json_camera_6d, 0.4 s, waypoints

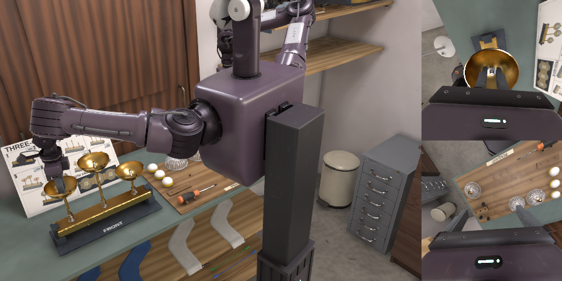R 95 -204 1509, 11 88 47, -95 24 -21, 110. L -515 164 1201, 3 86 50, -30 -47 83, 19. Base. Camera 933, -4 -87 -49
{"right": {"position": [0.095, -0.204, 1.509], "rotation": [0.298, 0.421, -0.857, -0.948, 0.236, -0.214], "gripper": 0.110}, "left": {"position": [-0.515, 0.164, 1.201], "rotation": [-0.952, 0.180, -0.247, -0.304, -0.471, 0.828], "gripper": 0.019}, "base": [0.000, 0.000, 0.000]}

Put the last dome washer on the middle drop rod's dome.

{"right": {"position": [0.094, -0.204, 1.509], "rotation": [0.298, 0.420, -0.857, -0.948, 0.236, -0.213], "gripper": 0.110}, "left": {"position": [-0.515, 0.177, 1.209], "rotation": [-0.952, 0.180, -0.248, -0.304, -0.472, 0.827], "gripper": 0.000}, "base": [0.000, 0.000, 0.000]}
